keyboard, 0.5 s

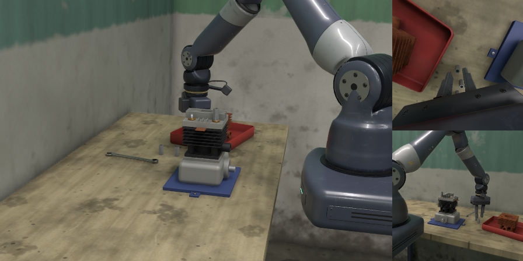R 8 426 1419, -1 100 0, 35 1 -94, 26. Base. Camera 1238, 1 27 96, 100 -3 0

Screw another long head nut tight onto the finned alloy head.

> f4 w1 q54
